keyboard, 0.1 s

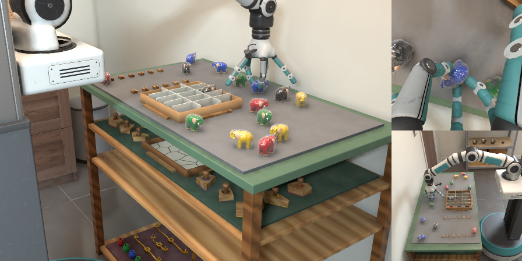R 209 475 1578, 0 100 1, -10 -1 99, 31, tips 0 -23 147, 110 -36 132, 14 19 147, -13 19 147, -109 -35 132. Base. Camera 522, 0 38 92, 100 0 0

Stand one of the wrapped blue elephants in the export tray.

> x15 little 3 1 2
